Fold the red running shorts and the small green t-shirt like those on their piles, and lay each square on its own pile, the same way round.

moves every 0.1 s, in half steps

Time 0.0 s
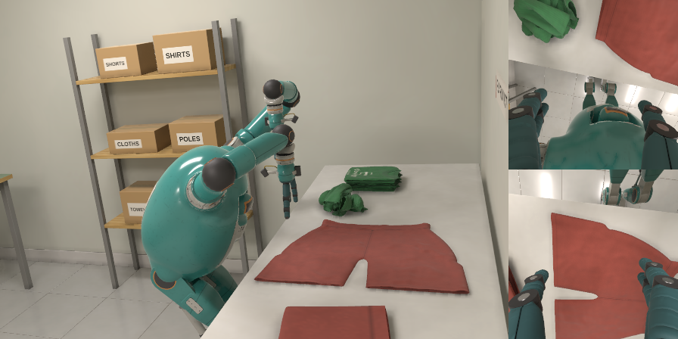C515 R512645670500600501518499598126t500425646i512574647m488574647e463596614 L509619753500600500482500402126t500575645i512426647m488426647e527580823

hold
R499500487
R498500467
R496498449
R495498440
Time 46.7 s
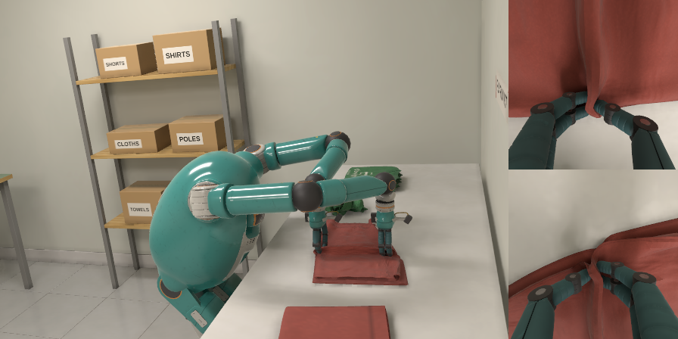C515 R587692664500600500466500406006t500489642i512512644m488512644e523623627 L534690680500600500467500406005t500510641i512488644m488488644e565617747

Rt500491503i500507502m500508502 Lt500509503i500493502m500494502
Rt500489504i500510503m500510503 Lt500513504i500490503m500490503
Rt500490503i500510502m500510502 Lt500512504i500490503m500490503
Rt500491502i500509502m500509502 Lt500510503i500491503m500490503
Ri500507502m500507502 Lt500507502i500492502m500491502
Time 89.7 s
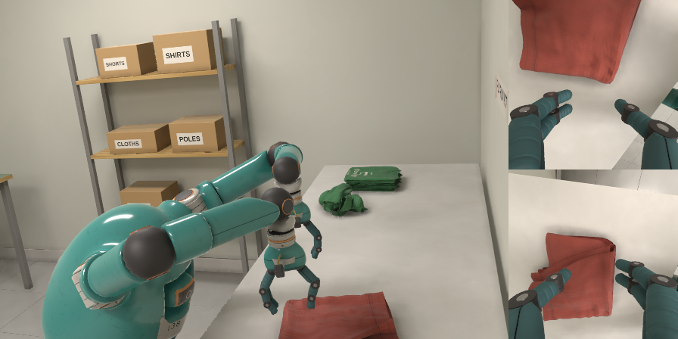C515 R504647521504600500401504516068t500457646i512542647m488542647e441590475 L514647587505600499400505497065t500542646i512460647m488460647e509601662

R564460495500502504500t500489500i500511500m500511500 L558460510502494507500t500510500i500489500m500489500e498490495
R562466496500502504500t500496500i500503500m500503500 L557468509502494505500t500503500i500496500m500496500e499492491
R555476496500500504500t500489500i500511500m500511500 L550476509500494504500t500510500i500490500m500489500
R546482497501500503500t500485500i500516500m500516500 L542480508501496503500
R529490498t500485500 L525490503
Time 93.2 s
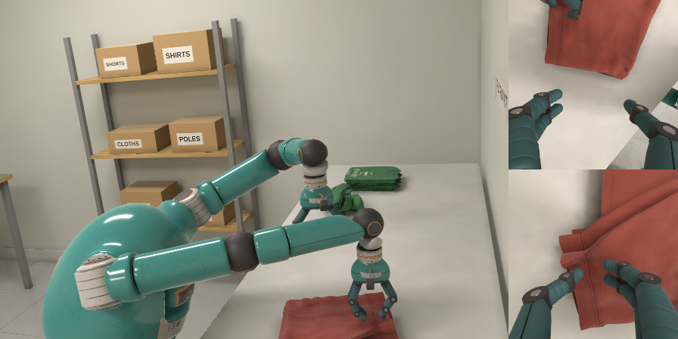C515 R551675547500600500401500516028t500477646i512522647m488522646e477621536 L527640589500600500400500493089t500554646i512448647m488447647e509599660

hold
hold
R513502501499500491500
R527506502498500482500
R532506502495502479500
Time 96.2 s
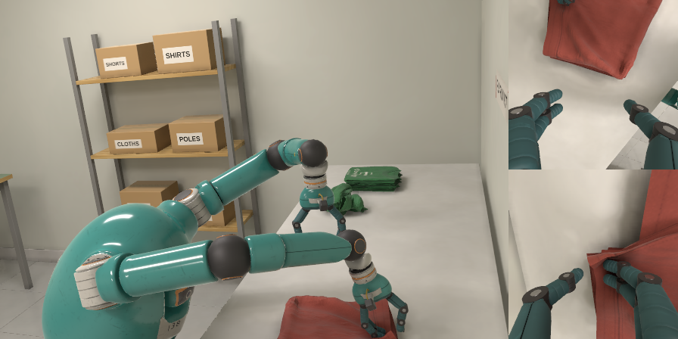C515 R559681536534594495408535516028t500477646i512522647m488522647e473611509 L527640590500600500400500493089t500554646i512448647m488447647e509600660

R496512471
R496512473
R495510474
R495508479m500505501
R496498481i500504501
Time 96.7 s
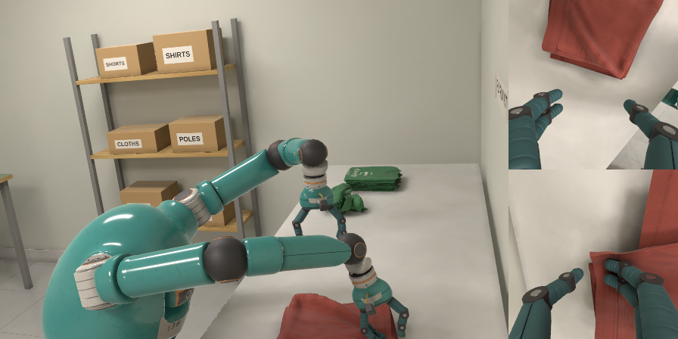C515 R558681531534594495407534516030t500477646i512525647m488523647e471611505 L527640589500600500400500493089t500554646i512448647m488447647e509599660

R496488483i500502501
R497476486
R497470490i500497500m500501501
R498478495i500496499m500497500
Ri500496499m500495499
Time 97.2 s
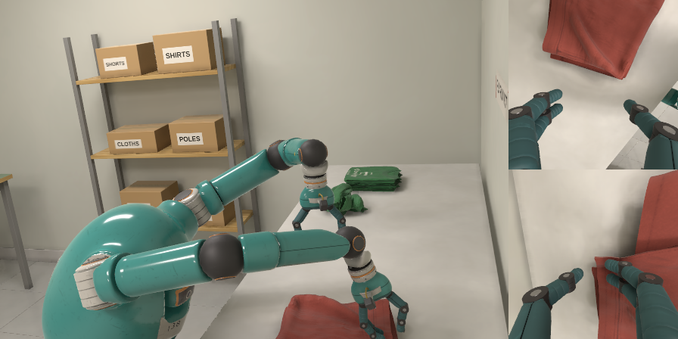C515 R557675528534594494407534516031t500477646i512524647m488526648e470608503 L527640589500600500400500493089t500554646i512448647m488447647e509599660

hold
Rm500497499
R498498499t500496500i500503500m500503500
R495486496501500503500m500503500
R491472490502500507500
R489460485503500510500t500493500i500507500m500507500
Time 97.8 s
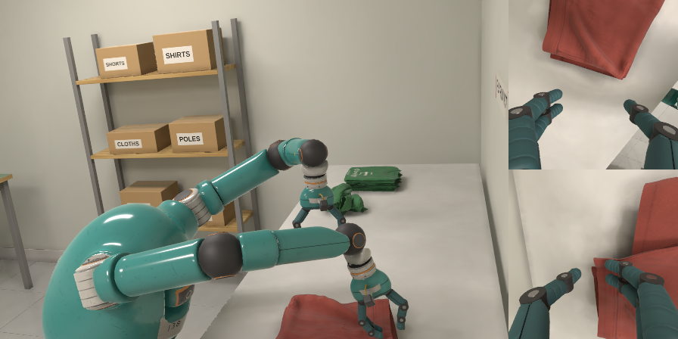C515 R556673527531595495407532516035t500474646i512525647m488526647e469607502 L527640589500600500400500493089t500554646i512448647m488447647e509599660

R485454483502500511500t500497500i500503500m500503500
R479450481502500511500t500490500i500510500m500510500
R474450479502500511500t500497500i500503500m500503500
R469450479501498513500t500490500i500510500m500510500
R463450479501500513500t500497500i500503500m500503500
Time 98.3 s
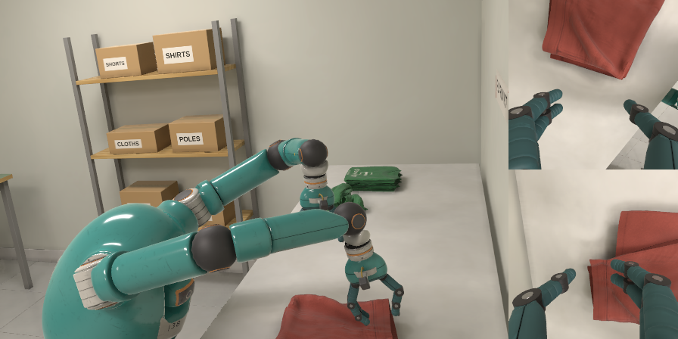C515 R550660522521598496404521516051t500465646i512533647m488534647e467601500 L527640589500600500400500493089t500554646i512448647m488447647e509599660

R457450479502500511500t500490500i500511500m500510500
R452448481502500511500t500497500i500503500m500503500
R449452482502500511500t500490500i500510500m500511500
R446456483502500511500t500497500i500503500m500504500
R444460483501500513500t500489499i500511499m500511499
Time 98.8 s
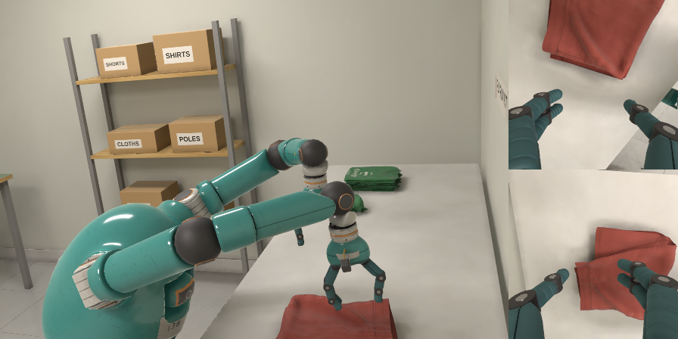C515 R537647517511599498402511517072t500455646i512544647m488544647e460594494 L527640589500600500400500493089t500554646i512448647m488447647e509599660

R444464485502500511500t500496499i500504499m500504499
R445470487502500511500t500489500i500511500m500510500e470476478
R449474489501500509500t500497500i500503500m500503500e469476479
R454480491502500507500t500492500i500509500m500508500
R460484493502500507500
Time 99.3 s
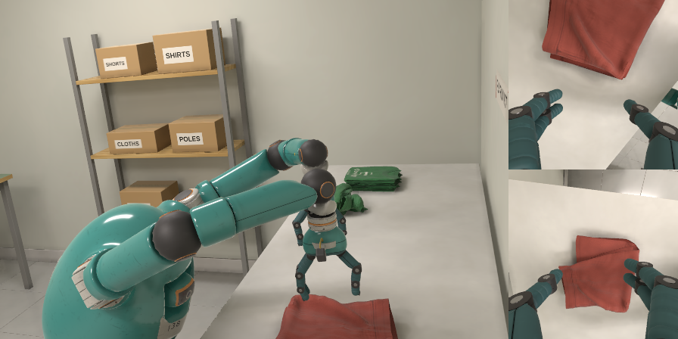C515 R522639514502600500401502517090t500446645i512553647m488553647e451588487 L527640589500600500400500493089t500554646i512448647m488447647e509599660

R478490496
hold
R500502500
hold
L501502496t500504500i500496500m500497500
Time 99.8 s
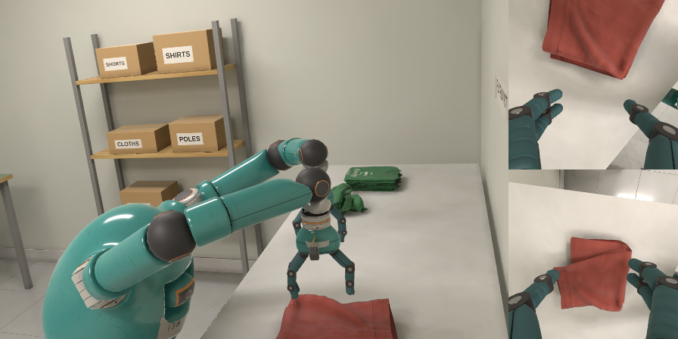C515 R519638513500600500401500517099t500441645i512558647m488557647e450587486 L527640589500600500400500493089t500554646i512448647m488447647e509599660

R500500500 L508516484500504500500t500513500i500488500m500488500
L517534472500508500500t500521500i500480500m500480500
L521540467500510500500t500516500i500486500m500486500
L519540467500512500500i500489499m500490499
L519538469500512500500t500503499
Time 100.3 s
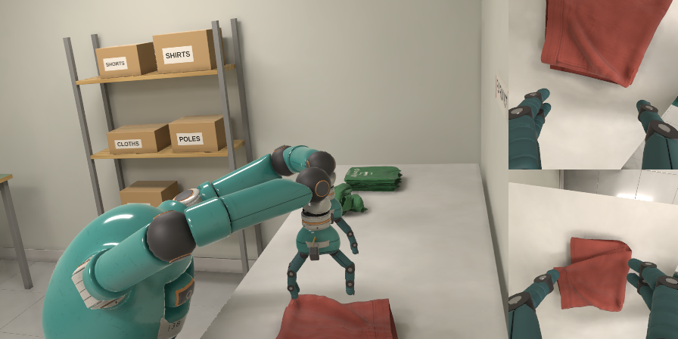C515 R519638513500600500401500517099t500441645i512558647m488557647e450587486 L531648583500600500400500500126t500573646i512429647m488429647e512603653

L518538470500512500500
L517536472498510499500
L514536475498510499500
L512536479500512500500
L512536479500512500500
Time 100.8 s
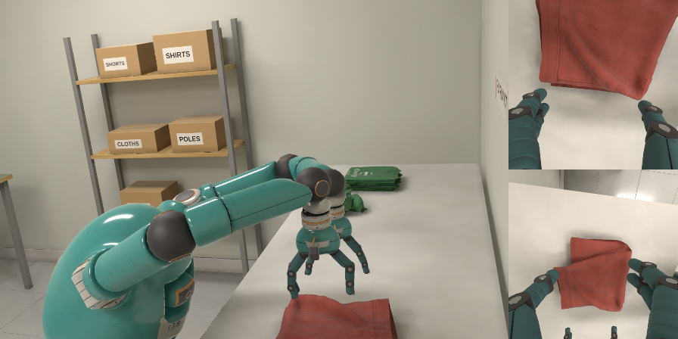C515 R519637513500600500401500517099t500441645i512558647m488557647e450587486 L535658575500600500401500511126t500575645i512426646m488427647e514609646

L511536483500510500500
L507534488500512500500
L505532491498512499500
L502534494498510499500e503512497
L500536496500506500500e502510501
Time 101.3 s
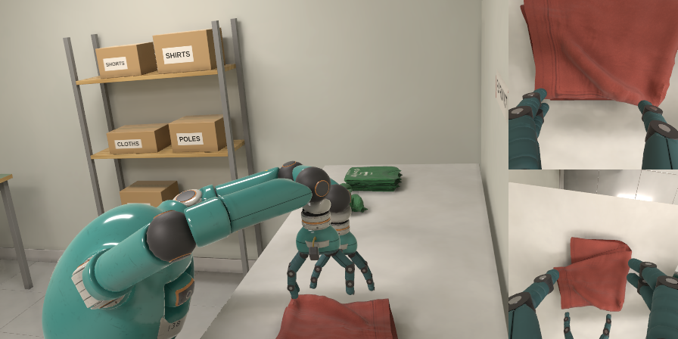C515 R519637513500600500401500517099t500441645i512558647m488557647e450587486 L537667572500600500402500521126t500575645i512426646m488427647e515613644

L499536497
L500538500500502500500
L500538500
L500538500
L498536499
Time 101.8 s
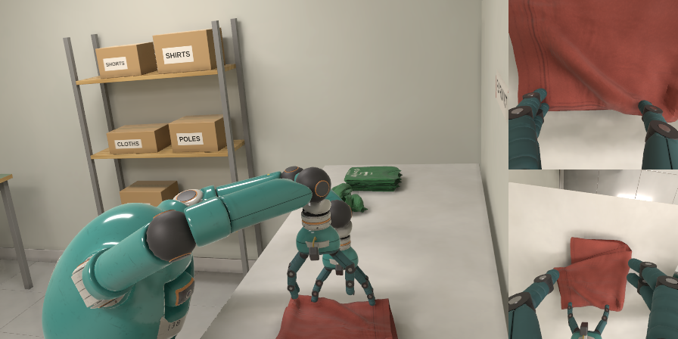C515 R519638513500600500401500517099t500441645i512558647m488557647e450587486 L537677572500600500403500523126t500575645i512426646m488427647e516618644

L500528500500502500500
L500522500
L500516500
L500510500500496500500
L501508503500494500500t500499501
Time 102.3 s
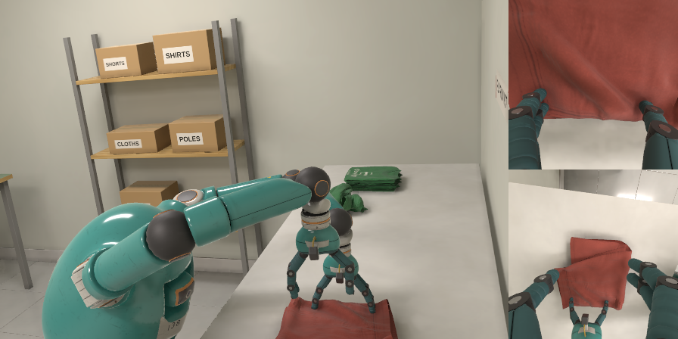C515 R519637513500600500401500517099t500441645i512558647m488557647e450587486 L537682572500600500403500523126t500576645i512426646m488426646e517620644

L500508504501492498500
L501508509501490498500t500498501
L500508511500488500500
L501508509500488500500t500497501i500501500
L501508509501490498500i500501501
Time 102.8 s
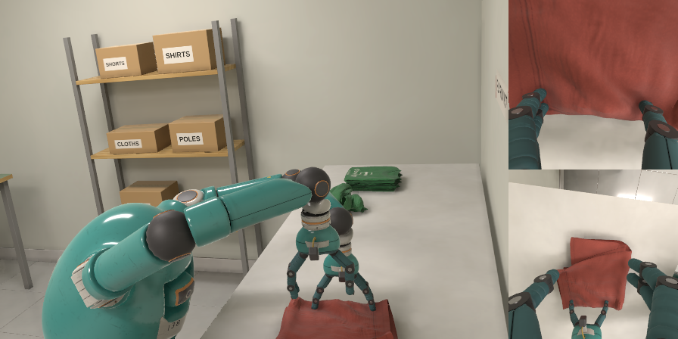C515 R519638513500600500401500517099t500441645i512558647m488557647e450587486 L537682573499600500401499515126t500576645i512425646m488426646e517620645

L500508506501492498500
L500508504501492498500i500501501
Lt500497502m500500501
L501504503
L499496502
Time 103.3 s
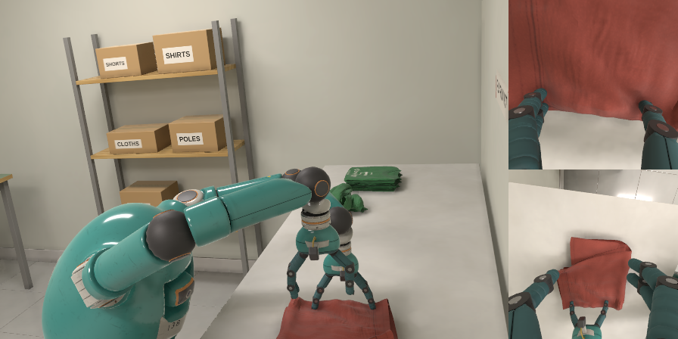C515 R519637513500600500401500517099t500441645i512558647m488557647e450587486 L538681574499600500401499510126t500576646i512426647m488426647e516620646

L500488500i500502500
L500474500
L502458501i500500499m500500499
L500448500t500501499
L500448500i500498500
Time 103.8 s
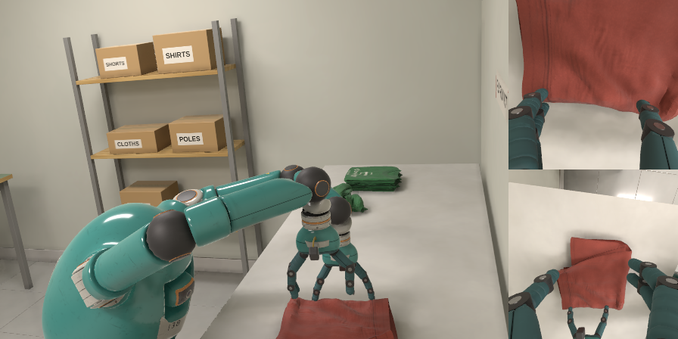C515 R519637513500600500401500517099t500441645i512558647m488557647e450587486 L537673574500600500400500510126t500573647i512427646m488426647e516616646

L500466500t500502499
L502488501
hold
hold
Re500502500 L493480502500498500500e497482503
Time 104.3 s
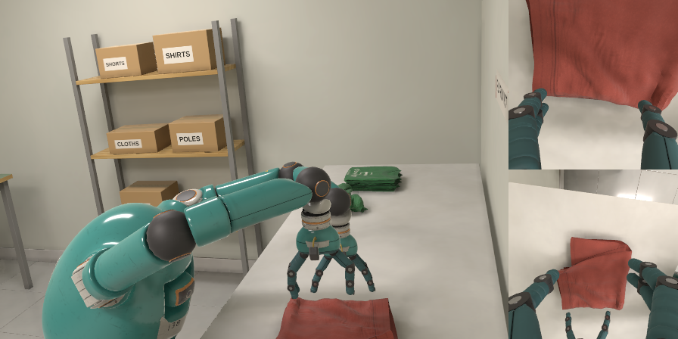C515 R519638513500600500401500517099t500441645i512558647m488557647e450587486 L538669574500600500400500510126t500575646i512426647m488426646e516614646

L485458505500494500500
L479442509500490500500
L474434511500490500500
L472426511500490500500
L472424511500488500500
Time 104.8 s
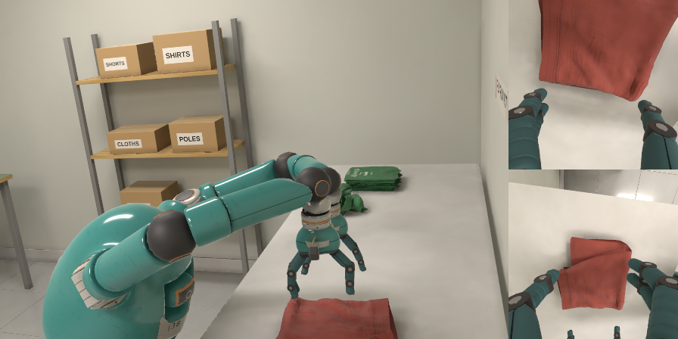C515 R519637513500600500401500517099t500441645i512558647m488557647e450587486 L532653577500600500400500502126t500575646i512426647m488426646e513606648

L474426511502488501500
L474428511502490501500
L477440508500492500500
L483452506500494500500e488472504
L490474505
